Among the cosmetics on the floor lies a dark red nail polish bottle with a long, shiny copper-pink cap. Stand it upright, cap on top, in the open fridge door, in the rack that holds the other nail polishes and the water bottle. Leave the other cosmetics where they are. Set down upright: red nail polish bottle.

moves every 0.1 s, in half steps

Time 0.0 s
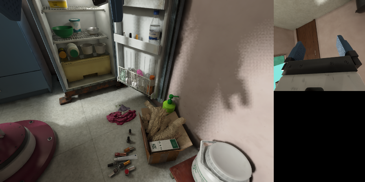C538 R482505285507571430600500509094e385344334

hold
R499516508502504496500
R498544523507508492500
R496572539508512488500
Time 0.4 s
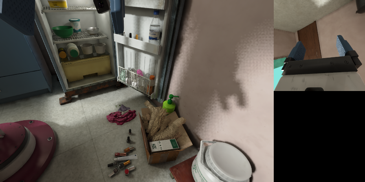C538 R481510288507573432600496505094e387346334

R493590549511516486500
R494600553511518486500
R494602553513520484500
R494602556511520486500
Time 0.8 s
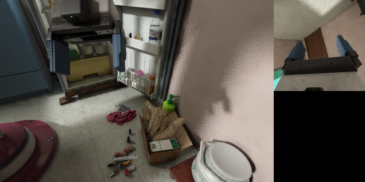C538 R480531299506578437598485491094e398355337

R494600556511520486500
R493600555511520486500
R494602553513520487500
R494600553513522487500
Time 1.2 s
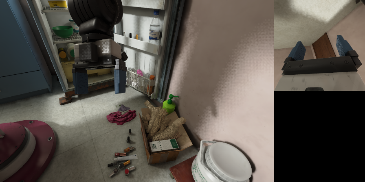C538 R479549309505581442595478477094e409368341

R493602555511522488500
R493600555510522490500
R494600553510522490500
R493600555511524491500
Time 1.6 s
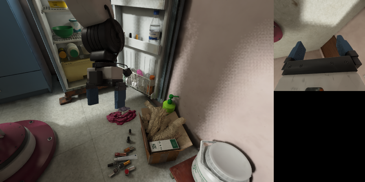C538 R478570320502585447588473460094e419383347

R493600555511524491500
R494600553511524491500
R494600553508524491460
R493602552507526492460
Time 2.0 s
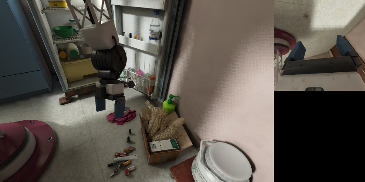C538 R476594333498588453576471442094e428399353

R492602550508526494460
R494604546508526494500
R496604542506528495460
R494606541506528495462
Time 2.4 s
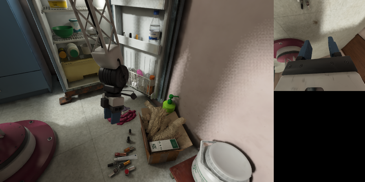C538 R475616342492591458561471426042e437417359

R497606538505528496500
R496608534503530495500
R497608531503530495500
R495608529503532497500e538600518
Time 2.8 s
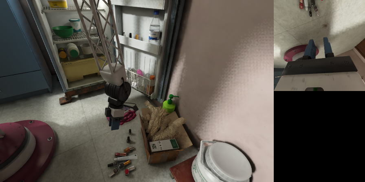C538 R474638349487592462543471414026e444438363

R496610527502532499500e538602515
R498610523500532497500
R498612520500534497500
R501610517500534497500
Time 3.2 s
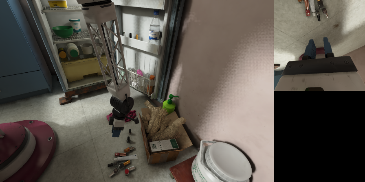C538 R474661354479592467520471407026e451460366

R499612514499534498500
R500612510497530500500
R501610507497524500500
R501598504499514498500
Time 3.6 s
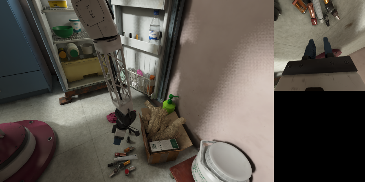C538 R474684356472591470502469405026e454483367

R501582502
R503554500502502499500
hold
hold
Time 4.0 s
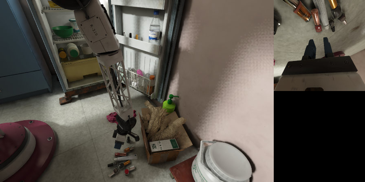C538 R475693356472591470500469405026e454495367

hold
hold
R503518495
R507538489
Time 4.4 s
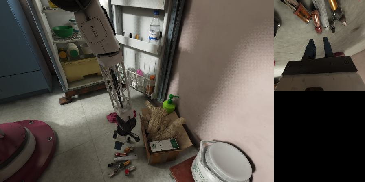C538 R475696356472591471500469405026e454496366

R507552484
R513552484499500498500
R513548484499498498500
R516538487
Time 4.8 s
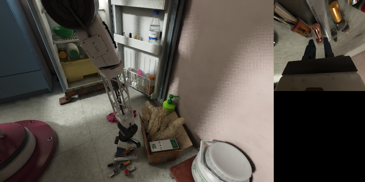C538 R477705353473591470500469405026e454507364

R521526491500496500500
R525516495500496500500
R523512497500496500500
R519508498
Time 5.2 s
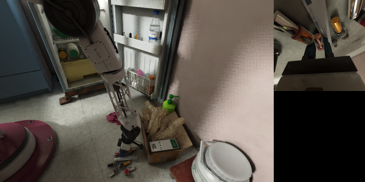C538 R481709351473591469503469405026e455512363

R500500500500500500500
hold
hold
hold
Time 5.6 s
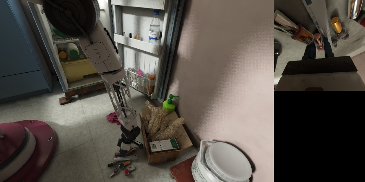C538 R481709351473591469503469405026e455512362

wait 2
R503500500
R508500501
R510500500
R507500499
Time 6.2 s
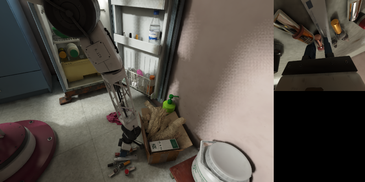C538 R483709352473591469503469405026e455513362

R503502500
hold
hold
R500500500500500500474
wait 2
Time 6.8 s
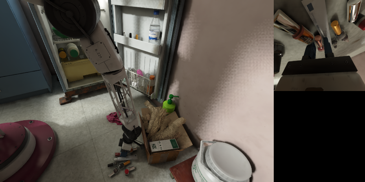C538 R483709352473591469503469405026e455513362

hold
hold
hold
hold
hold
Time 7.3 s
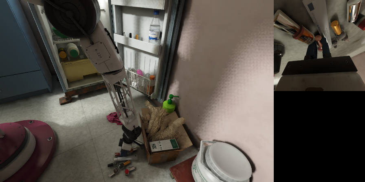C538 R483709352473591469503469405018e455513362

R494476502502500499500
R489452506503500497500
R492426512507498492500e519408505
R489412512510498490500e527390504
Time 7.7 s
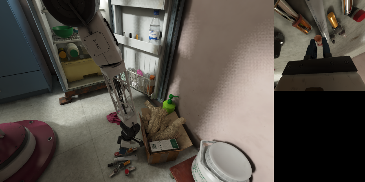C538 R482701353476593471502471404019e456503363

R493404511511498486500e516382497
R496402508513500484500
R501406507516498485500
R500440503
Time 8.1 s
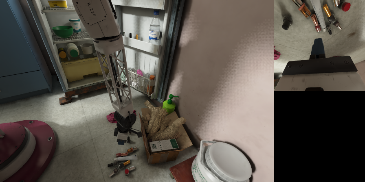C538 R481681355487597480501480402000e457479362

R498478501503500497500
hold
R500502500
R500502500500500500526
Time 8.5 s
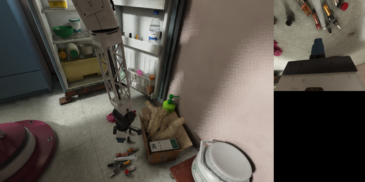C538 R481678355488598482501482402000e457476361

R493514501494496505500
R487530503489492512500
R483544504485490517500
R484548503484490518500
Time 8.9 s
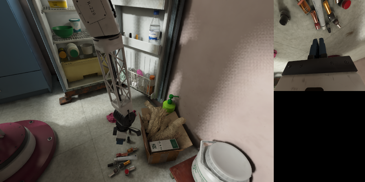C538 R478683355482595475507476403012e457482364

R485548504486490514500
R488542504491494508500
R490528503495498504500
hold
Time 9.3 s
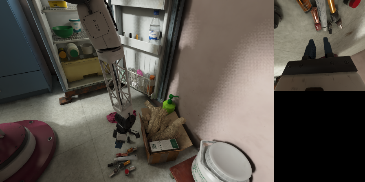C538 R476692356477592467513469406026e457493368

hold
R500500500
hold
R503510497
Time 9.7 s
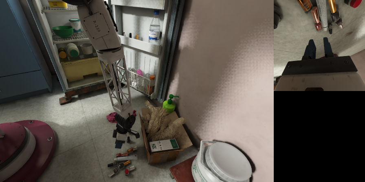C538 R476692356477591467513469406026e457493368

R508530491503498500500
R513550484
R517558483503500500500
R520554484503500500500
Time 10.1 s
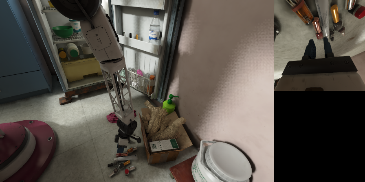C538 R479702353477592468514471405026e458502366

R521546488
R521536494
R519528495
R517520496
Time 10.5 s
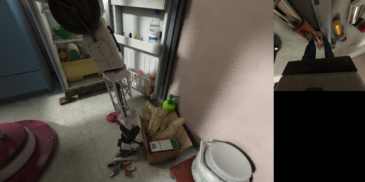C538 R482709352476592469514472405026e458510363

R517510499
R514504501
R507502499
R503502500
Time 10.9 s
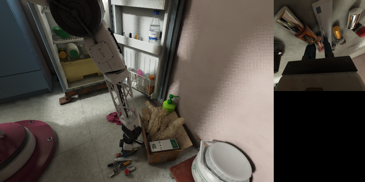C538 R485710352477592469514471405026e458512363

hold
R500500500500500500474
hold
hold
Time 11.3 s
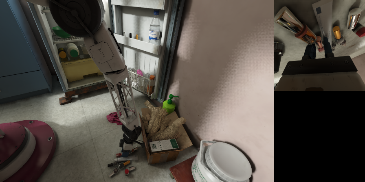C538 R485710352477592469514471405026e458512363

hold
hold
hold
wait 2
R494478502502500499500
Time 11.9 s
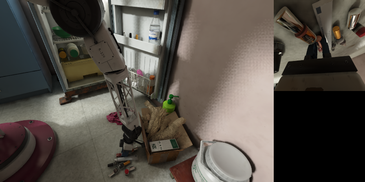C538 R485710352477592469514471405017e458512363

R489452506503500497500
R488426510507500492500e513412503
R486412511510500490500
R490402510513500487500
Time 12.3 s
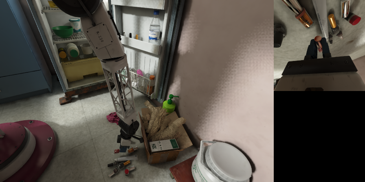C538 R483699353481594472513474404017e460496363

R496398508516500487500
R501396507517500486500
R502394509517498483500
R504392515517498483500
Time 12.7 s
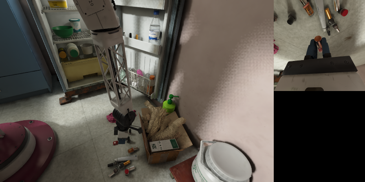C538 R482678355491598482511483402017e457472361

R502390524517496483500
R502390532519494482500
R502392537519492482500
R503394542517490483500
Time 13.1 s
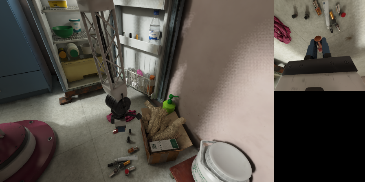C538 R483652361506600497514496401017e452448360

R503394549517490483500
R503396554519488482500
R501400558519488482500
R500402564516486479500
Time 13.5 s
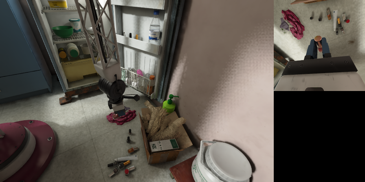C538 R483633370517598509521505402017e448427364

R503404567515486475500e461418529
R503406570513484472500e461424531
R502408573515484470500
R505408576513484469500
